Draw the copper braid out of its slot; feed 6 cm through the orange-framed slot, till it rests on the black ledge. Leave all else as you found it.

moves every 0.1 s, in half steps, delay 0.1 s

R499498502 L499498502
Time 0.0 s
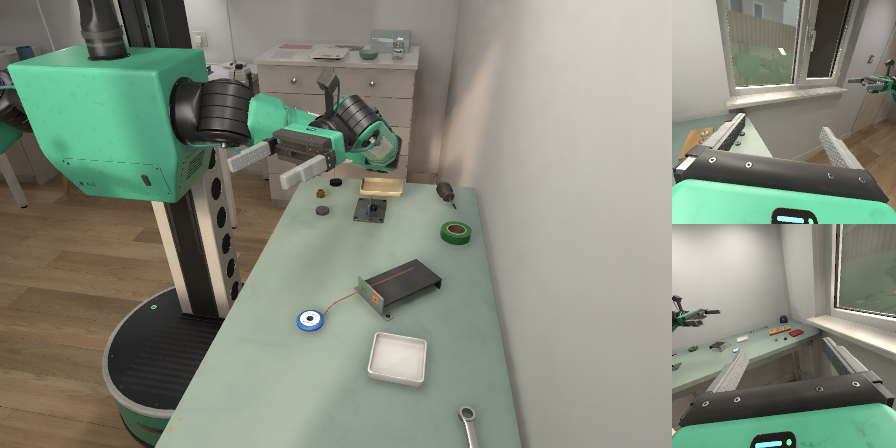C533 R340563365583507444444499417110e244622442 L468565382434508426426510567110e523607501

L499500502500502497500
L499502502497504493500e500512486
L496504502495508487500e501526471
L494508501491512479497e501532457
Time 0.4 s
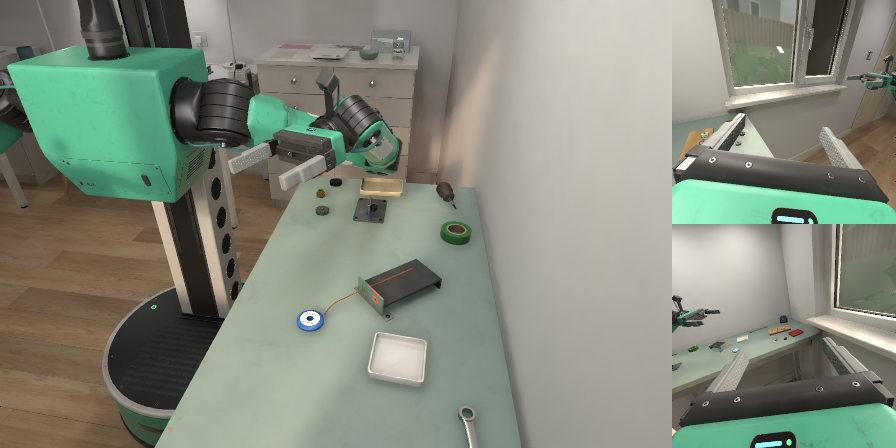C533 R340563365583507444444499417110e244621442 L467566382432510428429515569110e523610498

L496514499488518469500e508524454
L504502501500500500500
hold
hold
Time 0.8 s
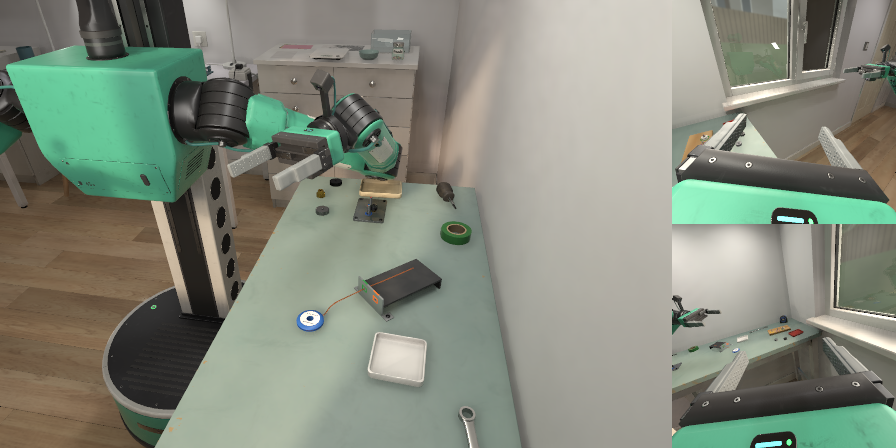C533 R339563365583507444444499417110e244622442 L466566382431512429431518570107e523611497

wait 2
L504500501
Le503488507
Le506478512
Le506476512
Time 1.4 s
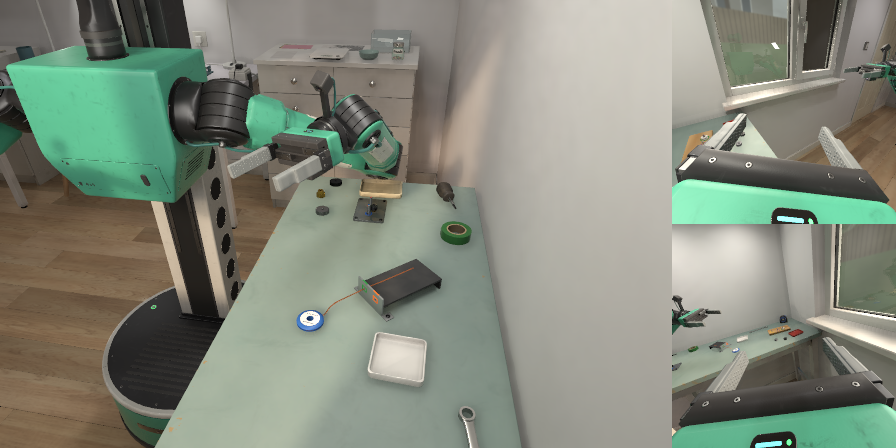C533 R340563365583507444444499417110e244622441 L467567382431512429431517570107e524608498

hold
hold
hold
hold
hold
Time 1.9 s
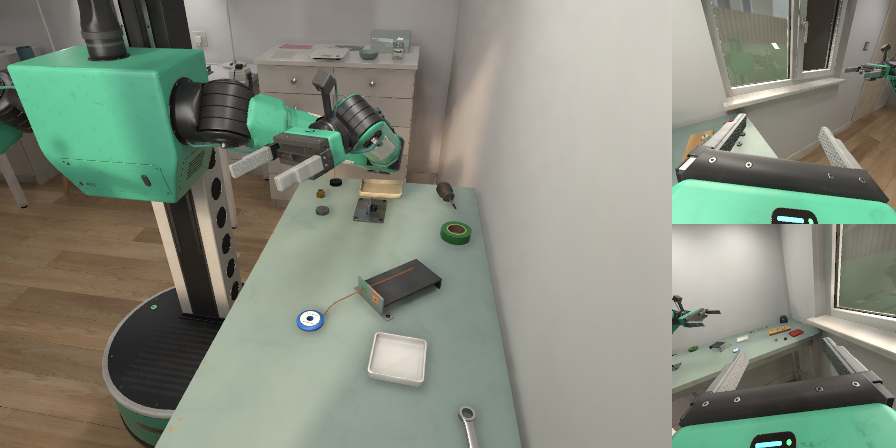C533 R340563365583507444444499417110e244622441 L467566382431511429431518570107e524607499

L499498502498500499500
L497498500497502493500
L495498497494506488500
R499498502 L496496492490510480500
L495496489485514472500
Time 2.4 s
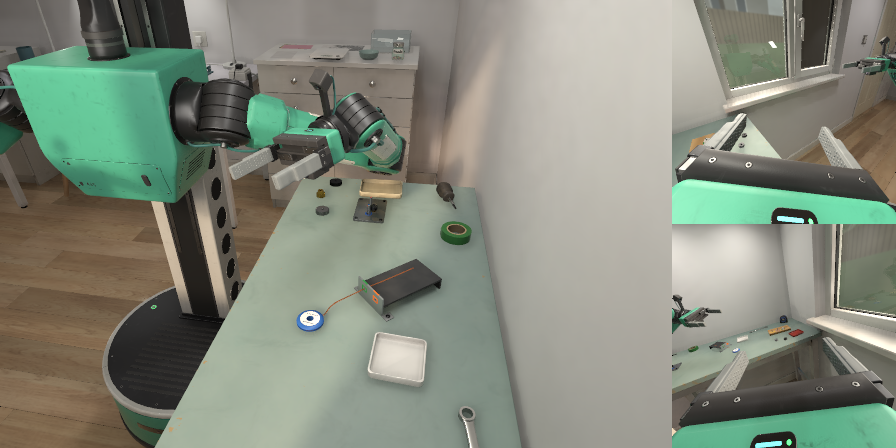C533 R340563365583507444444499417110e244622441 L466566381429514431436527572107e526606495

L495494487481518464500e522496442
L493494485478522459500e523494433
L493490483474524454500e525486427
L496486482470526449500e524476421
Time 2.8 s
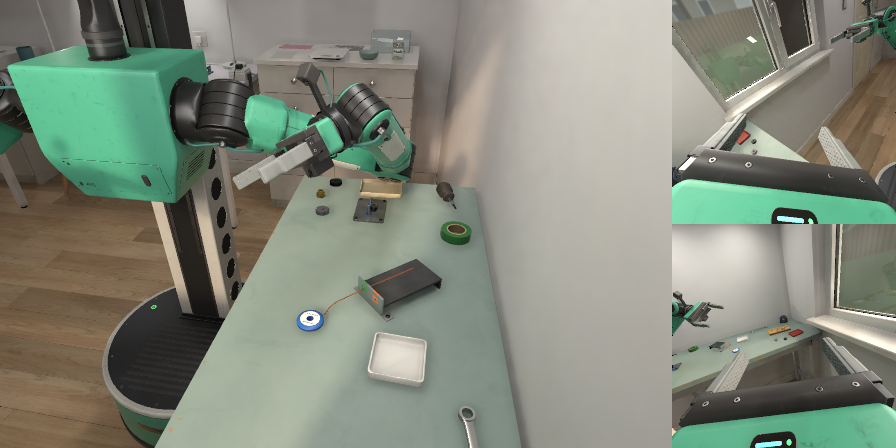C533 R340563365583507444444499417110e244622441 L465565377425526439459554574107e531605482

L500482480466530441500e526468415
L502478480464534437500e525456410
L506472477462538433500e524444409
L511462481462540429500e519434405
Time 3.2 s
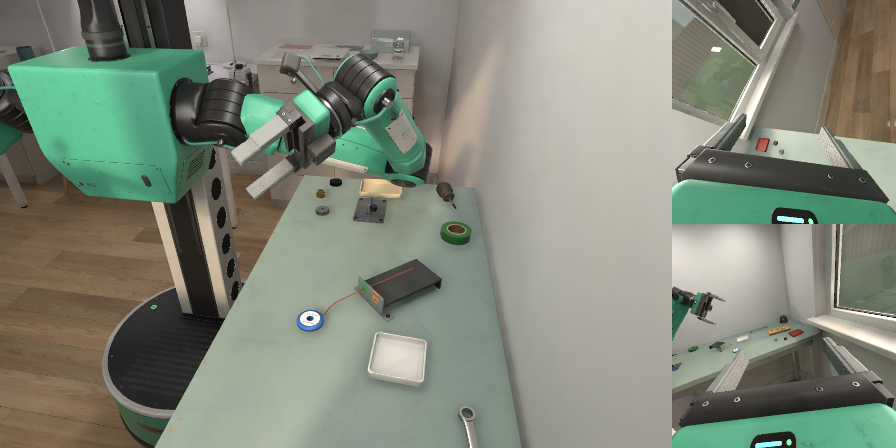C533 R340563365583507444444499417110e244622441 L466561372427546449509580559107e536596464

L518454486462542426500e514422412
L524444487462546423500e512410422
L529434494463548422500e506400430
L532426501467548420500e498390437
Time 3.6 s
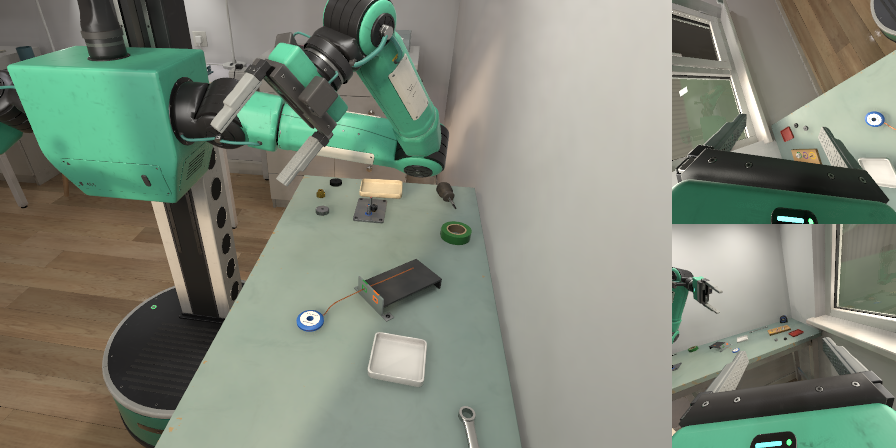C533 R340563365583507444444499417110e244621441 L472549369444570456568570523107e539578446

L521442498475548418500
L486508475490552414500
L455582456504556412500e477386454
L450626457514562412500e471392457
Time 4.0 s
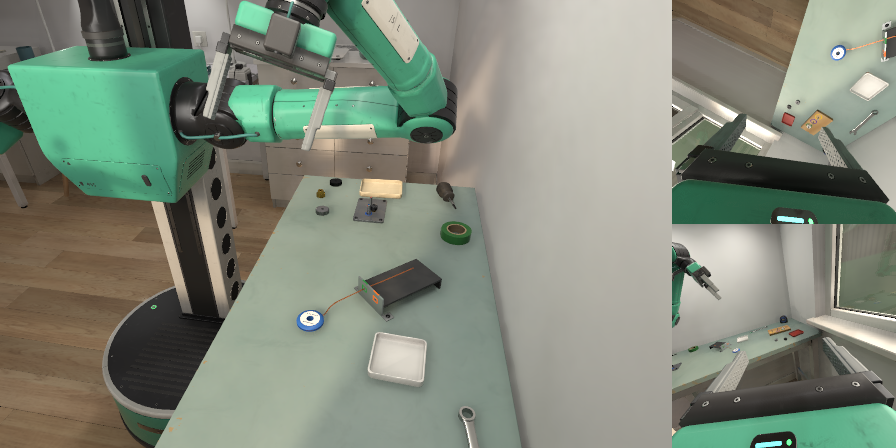C533 R340563365583507444444499417110e244622441 L470551364479591465597516484107e536554436

L467632474519564418500e464400457
L487630491525564424500e460410456
L504620505528564429500e454418455
L517608514534564436500e451422458
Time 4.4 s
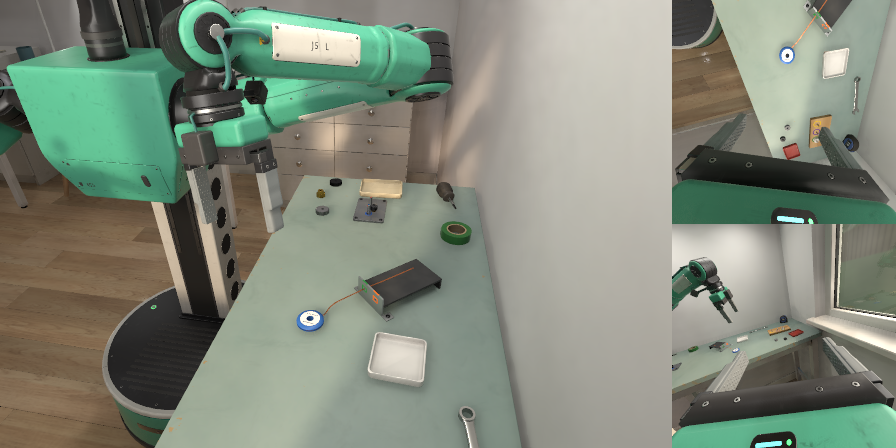C533 R340563365583507444444499417110e244621441 L467578360523596483573471438107e528534427

L526594521536560442500e449428461
L535578527537554448500e450438464
L539564531538548454500e451446465
L541550529536542460500e453452469
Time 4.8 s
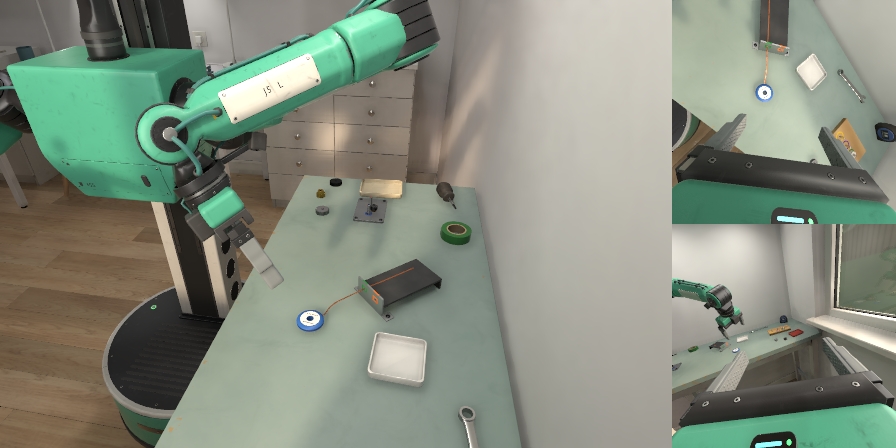C533 R340563365583507444444499417110e244622441 L474596365554584492529473408107e517521419

L538538530534536466500e458460472
L535528527530530472500e462466478
L530520524526524477500e467472481
L525512520520518482500e474480484
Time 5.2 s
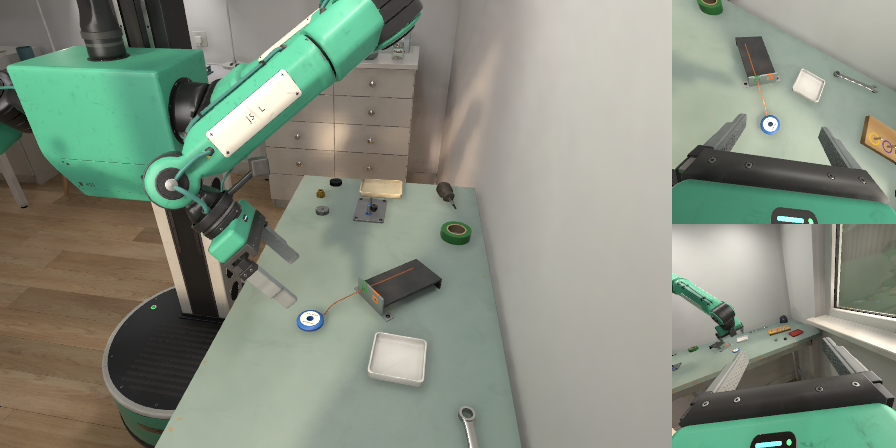C533 R340563365583507444444499417110e244622441 L482603371570571496502493400107e509513415

L517506514514512488500e481486489
L511502508507508493500
hold
hold
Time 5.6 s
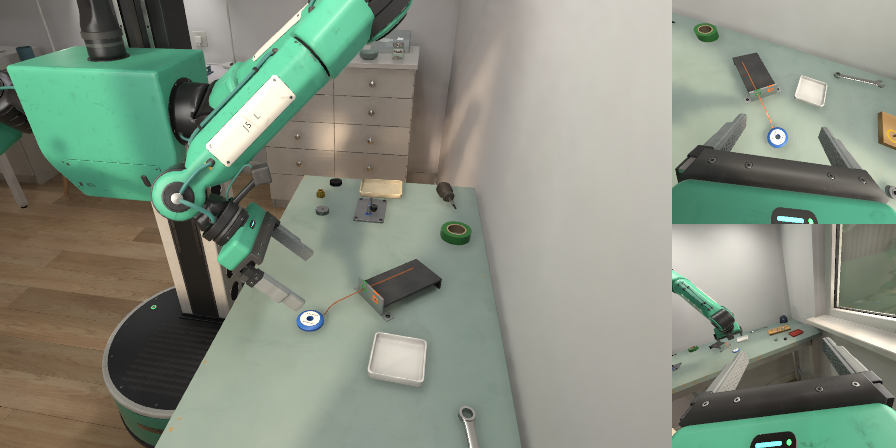C533 R340563365583507444444499417110e244622441 L484604372574567496495500400107e507511414

hold
hold
hold
L499498504
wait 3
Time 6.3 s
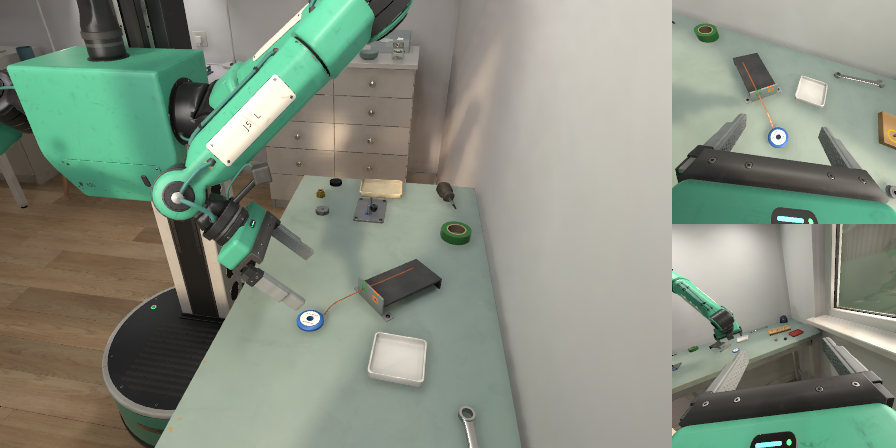C533 R340563365583507444444499417110e244622441 L484604373574567496495500400107e508511414

L502510501502500501492
L503524502500498503474
L506542502501496506500
L508554503500496507484
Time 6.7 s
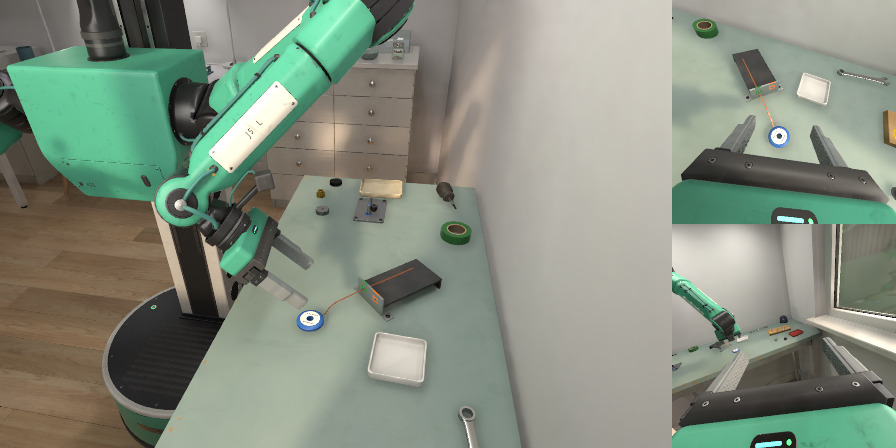C533 R340563365583507444444499417110e244622441 L485610373573569498496500400081e508514412

L508558503499496509500
L508556503499498509496
L506546502500498507500
L502536501
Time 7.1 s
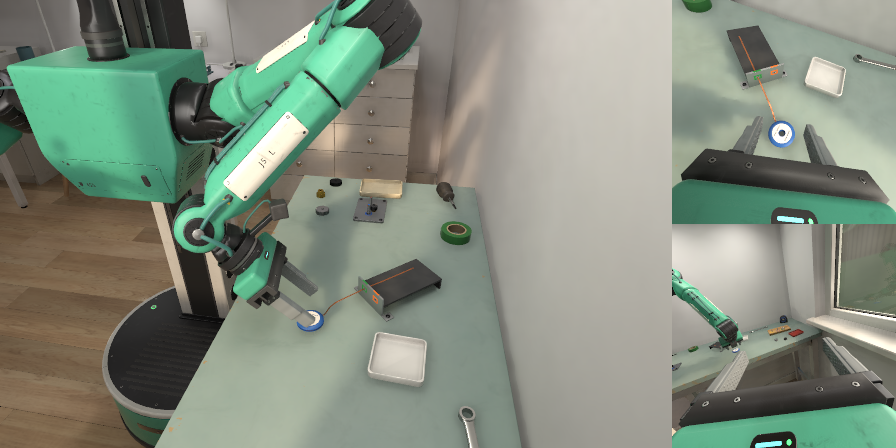C533 R340563365583507444444499417110e244622441 L487622373569573499499500400061e510521409

L499522502
L499512502
L499504502
hold
